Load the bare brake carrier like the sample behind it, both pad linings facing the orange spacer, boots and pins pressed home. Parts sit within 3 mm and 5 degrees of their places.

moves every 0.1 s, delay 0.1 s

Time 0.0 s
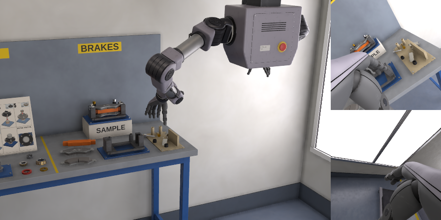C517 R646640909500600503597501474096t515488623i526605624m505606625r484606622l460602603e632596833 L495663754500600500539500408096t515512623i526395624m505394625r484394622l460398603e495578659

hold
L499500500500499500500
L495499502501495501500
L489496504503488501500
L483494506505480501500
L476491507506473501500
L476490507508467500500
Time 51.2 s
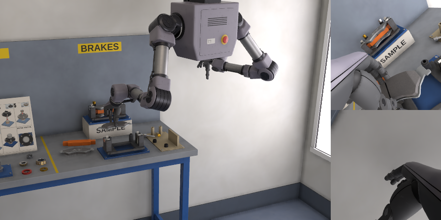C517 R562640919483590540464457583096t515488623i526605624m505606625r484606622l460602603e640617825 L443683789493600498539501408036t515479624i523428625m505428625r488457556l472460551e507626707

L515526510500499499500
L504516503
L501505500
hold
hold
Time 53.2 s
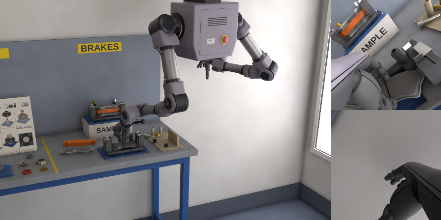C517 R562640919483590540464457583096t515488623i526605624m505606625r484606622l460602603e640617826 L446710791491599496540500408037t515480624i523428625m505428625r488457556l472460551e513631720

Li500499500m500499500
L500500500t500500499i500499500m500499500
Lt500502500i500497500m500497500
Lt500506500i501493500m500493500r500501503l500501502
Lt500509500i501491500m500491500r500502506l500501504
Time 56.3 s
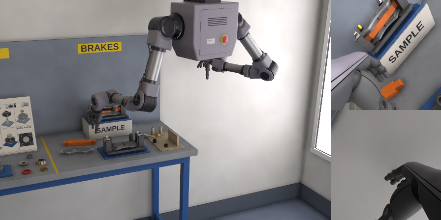C517 R562640919483590540464457583096t515488623i526605624m505606625r484606622l460602603e640617826 L401697808483598496522500403056t515488624i524418625m505418625r489460566l473462559e470632737

L459517516499505503500
L475517510500503502500
L490513504
L497506501
hold
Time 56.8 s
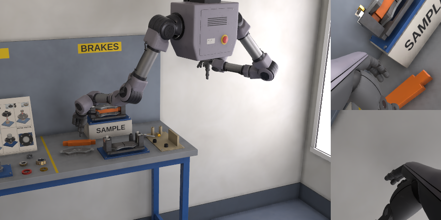C517 R562640919483590540464457583096t515488623i526605624m505606625r484606622l460602603e640617826 L385704814480598497516500401056t515489624i524418625m505418625r489460566l473462559e460629750

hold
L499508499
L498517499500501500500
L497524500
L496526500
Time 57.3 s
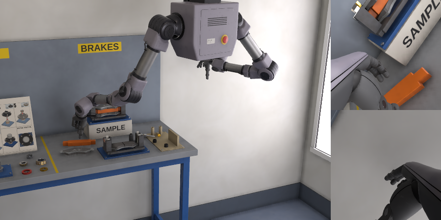C517 R562640918483590540464457583096t515488623i526605624m505606625r484606622l460602603e640617826 L384709814480598497516500401056t515489624i524418625m505418625r489460566l473462559e458628754

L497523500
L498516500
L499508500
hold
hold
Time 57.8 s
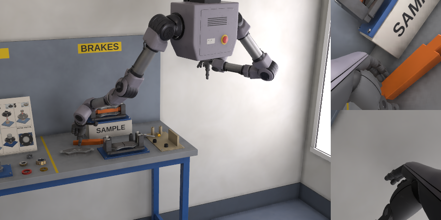C517 R562640919483590540464457583096t515488623i526605624m505606625r484606622l460602603e640617826 L383717814480598497516500401056t515489624i524418625m505418625r489460566l473462559e454625760

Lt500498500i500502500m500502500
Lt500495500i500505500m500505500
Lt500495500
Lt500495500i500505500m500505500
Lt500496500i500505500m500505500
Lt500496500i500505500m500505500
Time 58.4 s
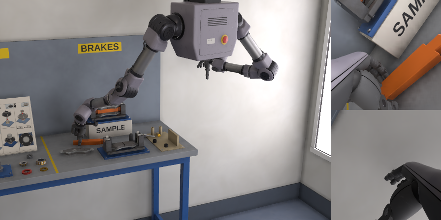C517 R562640919483590540464457583096t515488623i526605624m505606625r484606622l460602603e640617826 L383717814480598497516500401045t515483624i523423625m505423625r489460566l473462559e454625760

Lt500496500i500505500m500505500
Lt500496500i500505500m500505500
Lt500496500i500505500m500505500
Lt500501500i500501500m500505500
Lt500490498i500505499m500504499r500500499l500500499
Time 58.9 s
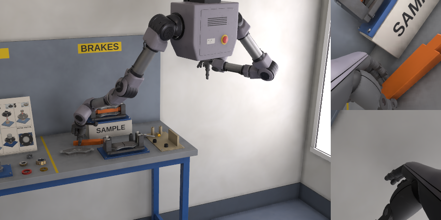C517 R562640919483590540464457583096t515488623i526605624m505606625r484606622l460602603e640617826 L383717814480598497516500401035t515480625i523429626m505430626r489460566l473462559e454625760

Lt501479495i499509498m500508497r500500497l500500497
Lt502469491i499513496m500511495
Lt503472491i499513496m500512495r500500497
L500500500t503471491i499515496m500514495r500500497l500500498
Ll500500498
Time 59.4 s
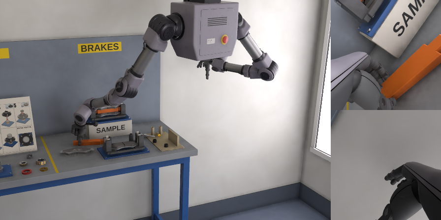C517 R562640919483590540464457583096t515488623i526605624m505606625r484606622l460602603e640617826 L383717813480598497516500401032t514477624i523430625m505430625r489460562l473462556e454625760

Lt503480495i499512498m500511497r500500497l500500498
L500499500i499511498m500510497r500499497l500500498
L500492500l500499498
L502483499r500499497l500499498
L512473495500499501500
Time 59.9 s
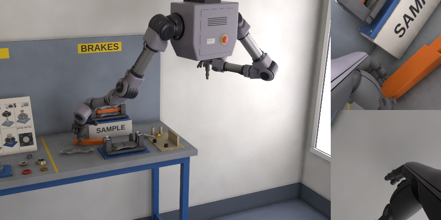C517 R562640919483590540464457583096t515488623i526605624m505606625r484606622l460602603e640617826 L383714813480598497516500401032t515478624i523430626m505431625r488459558l473462553e456627757

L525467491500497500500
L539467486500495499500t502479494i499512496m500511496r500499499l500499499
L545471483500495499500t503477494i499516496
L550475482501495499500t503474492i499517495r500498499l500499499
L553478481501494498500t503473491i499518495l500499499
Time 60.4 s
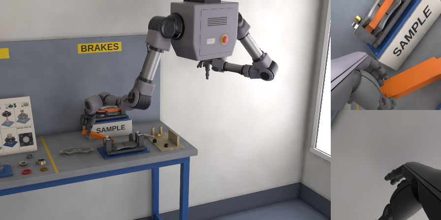C517 R562640919483590540464457583096t515488623i526605624m505606625r484606622l460602603e640617826 L402698806480598495523500403028t515476624i523429626m505435624r488457556l472460552e475633733

L553481481501494498500m500507498
L552482481500494498500
L553485481500494498500
L555486480500494499500
L568500479500494495500i499517496m500510497
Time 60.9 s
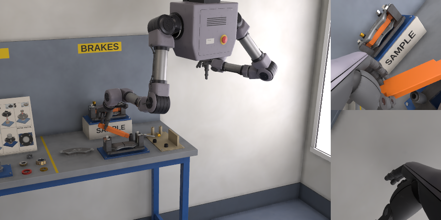C517 R559641918482590540464456583096t515488623i526605624m505606625r484606622l460602603e640617826 L423685797477597495534503406028t516474624i523428626m505434623r488457555l472460551e499632718

L576513480499495491500
L507508505500501498500 B500500500
L506509507
L507509505499502498500
hold
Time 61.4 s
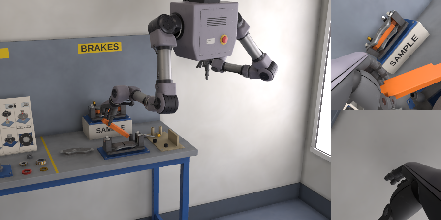C517 R561641918483590540464457583096t515488623i526605624m505606625r484606622l460602603e640617826 L426682796473596496536506407028t516475624i523428626m505437621r488457555l472460551e502631717

hold
L508508500
hold
L507507500
L506506500
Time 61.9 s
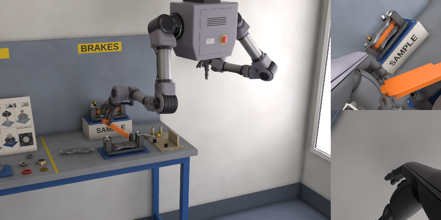C517 R561640918483590540464457583096t515488623i526605624m505606625r484606622l460602603e640617826 L426682795474596496536505407028t516475624i523428626m505437621r488457555l472460551e502631717

L505506500
L504506500
L503505500
L503504500
L502503500
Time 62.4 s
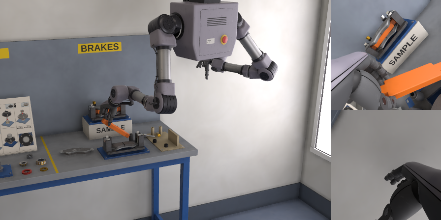C517 R561640918483590540464457583096t515488623i526605624m505606625r484606622l460602603e640617826 L426682795475597495536505407028t517475624i523428626m505437622r488457555l472460551e501631716

L501503500
L497501505
L493497512
L488496524499500498500
L485499534499499497500
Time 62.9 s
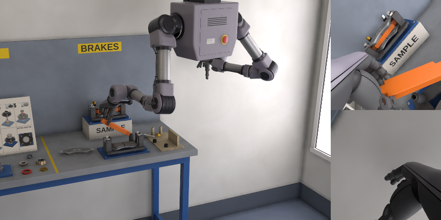C517 R561640918483590540464457583096t515488623i526605624m505606625r484606622l460602603e640617826 L422681802477597494536503407028t516475624i523428626m505436623r488457555l472460551e497633722

L485508537499499497500
L485516535499499498500i499517495m500509496
L486525526499499498500
L487531519499499498500
L488532508
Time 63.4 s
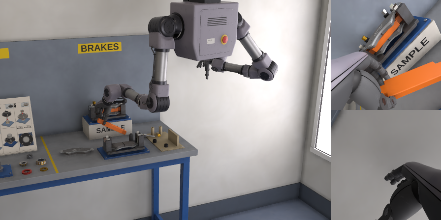C517 R561640919483590540464457583096t515488623i526605624m505606625r484606622l460602603e640617826 L416691815481598492538500407028t516475624i523429626m505436623r488457555l472460551e491637741

L487530501500499499500
L487528495
L487527494
L489527495500500500500
L491528496
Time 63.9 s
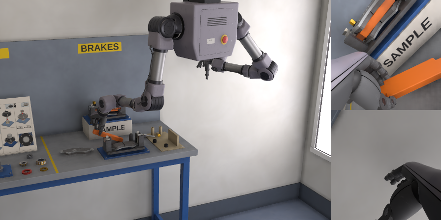C517 R561640918483590540464457583096t515488623i526605624m505606625r484606622l460602603e640617826 L409706814482598492539499408028t515475624i523429626m505436623r488457555l472460551e484636745

L494526497
L495524497t504474492m500511496
L497520498
L498517499t503478494i499514497m500509496
L499511500t501490498i500506499m500504498
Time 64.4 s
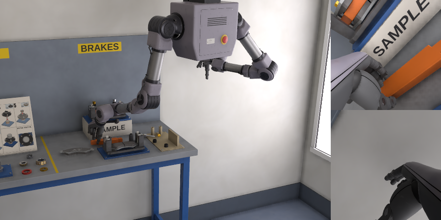C517 R561640918483590540464457583096t515488623i526605624m505606625r484606622l460602603e640617826 L407717813483598492539499408028t515476624i523429625m505436624r488457555l472460551e481636749

Lt500499500i500499500m500499500
L501505499t500499499
Lt500499499i500499500m500498500
Lt500499499i500498500m500498500
Lt500501500i500496500m500497500
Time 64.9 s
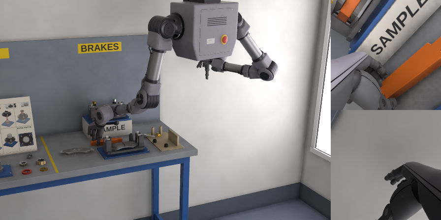C517 R561640918483590540464457583096t515488623i526605624m505606625r484606622l460602603e640617826 L406718813482598492539500408032t515478624i523428625m505434623r488457555l472460551e480636750

Lt500505500i501492500m500492501r500501502l500501501
L501502499t500509500i501488500m500489501r500502505l500501504
Lt500511500i502483500m500487501r500503506l501503505
Lt500507501i502484500r500502507l501502506
Lt500503501i501487500r500501505
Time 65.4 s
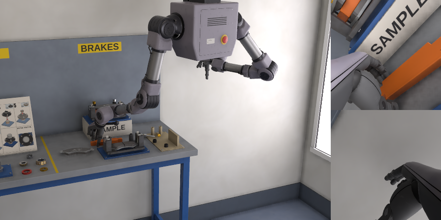C517 R561640918483590540464457583096t515488623i526605624m505606625r484606622l460602603e640617826 L406718813482598492539500408056t515489624i524415625m505420625r489460562l473463556e480636750

Lr500500504l500500503
Li500496500m500499501
Lt500499500i500499501
Li500501501l500500501
Li500502501
Li500502500
L508500501i500503500
L516497504499501500500i500504500
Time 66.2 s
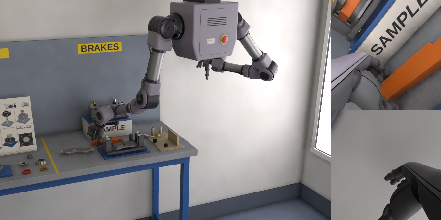C517 R561640919483590540464457583096t515488623i526605624m505606625r484606622l460602603e640617826 L406718813482598493539500408059t515489625i524411626m505418626r489460566l473463559e481636749

L523496507499502500500i500504500
L525497509499503500500i500503500
L524500509i500503500
L521502508500502501500
L514502505i500502500
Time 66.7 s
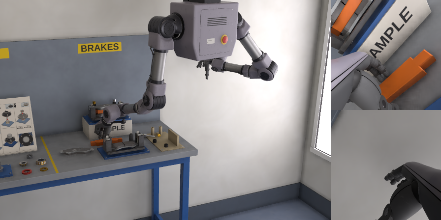C517 R561640918483590540464457583096t515488623i526605624m505606625r484606622l460602603e640617826 L418717817481598492536499407056t515489625i524416626m505418626r489460566l473463560e491637750

hold
hold
Lm500501500
Lt500496500i500504500m500505500
Li500505500
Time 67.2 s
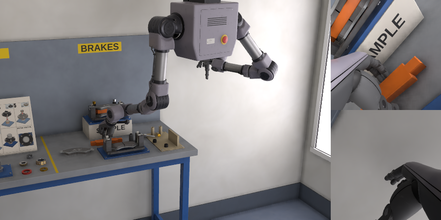C517 R561640918483590540464457583096t515488623i526605624m505606625r484606622l460602603e640617826 L420718818481598492535499406054t515488625i524418626m505419626r489460566l473463560e492637750

Lt500495500i500505500m500505500
Lt500496500i500505500m500506500
Lt500496500i499505500
Lt500496500i499506500m500506500
Lt500496500i499506500m500501500
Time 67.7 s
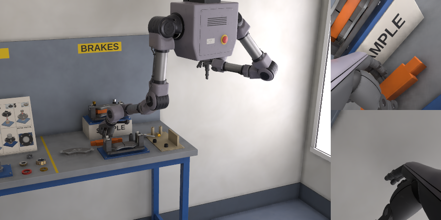C517 R561640918483590540464457583096t515488623i526605624m505606625r484606622l460602603e640617826 L420718818481598492535499406039t515482625i523427626m505427626r489460566l473463560e492637750

Lt500495500i499506500
Lt500495500i499506500
Lt501491498i500505498m500506498l500500499
Lt502481495i499509497m500511497r500500497l500500498
Lt503471491i499514496m500515495l500500497
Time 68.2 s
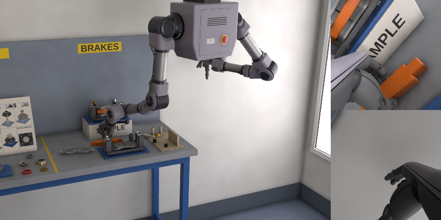C517 R561640918483590540464457583096t515488623i526605624m505606625r484606622l460602603e640617826 L420718818481598492535499406033t515479624i523430625m505430625r489460565l473463559e492637750

Li499515496r500500497
Lt503472491i499516496r500500497l500500498
Ll500500498
Lr500500497l500500498
hold
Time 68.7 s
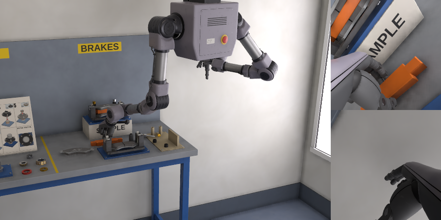C517 R561640918483590540464457583096t515488623i526605624m505606625r484606622l460602603e640617826 L420718818481598492535499406032t515477624i523430625m505430625r489459560l473463555e492637750

L500494500m500514495r500499497l500499498
L500485500
L505473495
L512463488500500499500r500499498l500499498
L521460478500499499500
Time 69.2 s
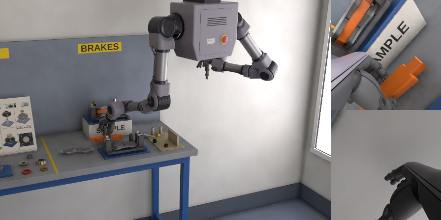C517 R561640919483590540464457583096t515488623i526605624m505606625r484606622l460602603e640617826 L423708816481598492535499406032t515477624i523430625m505430625r488458557l473461553e496637745

L527462471500498499500
L532467466500498498500
L535470464500498498500r500499500l500499499
L535476463501498498500
L535483464501497498500
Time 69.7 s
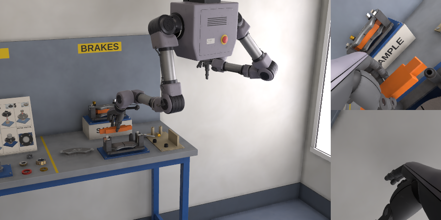C517 R561640919483590540464457583096t515488623i526605624m505606625r484606622l460602603e640617826 L439691799483598492538499408032t515478624i522430625m505430625r488457556l472460551e513633725

L527495471
L519505481500499499500
L508507491
L503503497
hold
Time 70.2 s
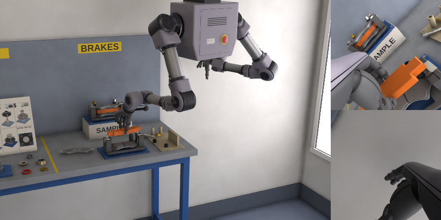C517 R561640918483590540464457583096t515488623i526605624m505606625r484606622l460602603e640617826 L448691790485599493540499408032t515478624i522430625m505430625r488457556l472460551e521628717

hold
L499505501501500501500
L498510501
L499511501501499501500
L499509500
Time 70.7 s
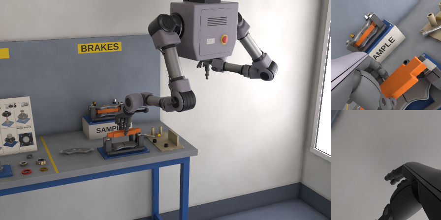C517 R561640918483590540464457583096t515488623i526605624m505606625r484606622l460602603e640617826 L447694790484598494540501408032t515478624i522430625m505430625r488457556l472460551e521628718

L499507500
L497506499500500501500
L498507500499500502500
L501509500498500503500
L502513501499500503500
